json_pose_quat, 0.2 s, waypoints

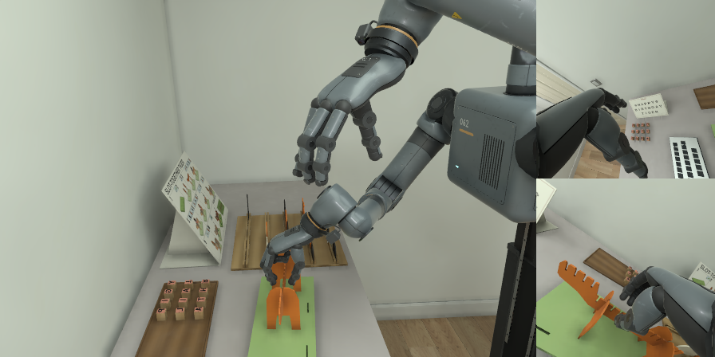R 583 3 142, 10 2 -99, 97 -20 9, 26, tips 16 25 124, 25 68 125, 6 68 124, -13 40 66. L 539 333 533, 0 0 -100, -91 -42 0, 96, tips 17 13 122, 29 -106 123, 6 -107 125, -18 -107 121. Base. Camera 686 844 701, -9 -94 -34, -99 11 -4
{"right": {"position": [0.583, 0.003, 0.142], "rotation": [0.022, 0.774, 0.631, 0.046], "gripper": 0.026, "thumb": [0.016, 0.025, 0.124], "index": [0.025, 0.068, 0.125], "middle": [0.006, 0.068, 0.124], "ring": [-0.013, 0.040, 0.066]}, "left": {"position": [0.539, 0.333, 0.533], "rotation": [0.001, 0.843, -0.538, 0.000], "gripper": 0.096, "thumb": [0.017, 0.013, 0.122], "index": [0.029, -0.106, 0.123], "middle": [0.006, -0.107, 0.125], "ring": [-0.018, -0.107, 0.121]}, "base": [0.000, 0.000, 0.000]}

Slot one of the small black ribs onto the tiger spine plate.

{"right": {"position": [0.583, 0.003, 0.176], "rotation": [0.022, 0.774, 0.631, 0.045], "index": [0.026, 0.068, 0.125]}}
